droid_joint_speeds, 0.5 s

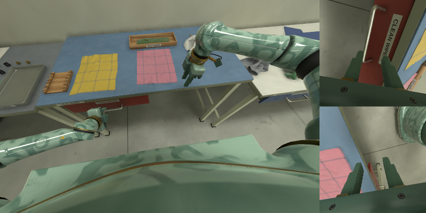R joints 82 49 -85 107 113 -94 -1, 455 -191 993, 2 17 -98, -100 6 -1, 38. L joints 43 60 -90 119 11 -70 23, 420 264 838, 71 -1 -71, 71 0 71, 35. Torso joints 381. Base. Camera 115 -10 1399, 47 -7 -88, -15 -99 0

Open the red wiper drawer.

[0.00, 0.00, 0.00, 0.00, 0.00, 0.00, 0.00, 0.65, -0.12, -0.29, -0.07, -0.67, -0.63, 0.35, 0.30, 0.68, 0.001, 0.000, 0.000, 0.000]
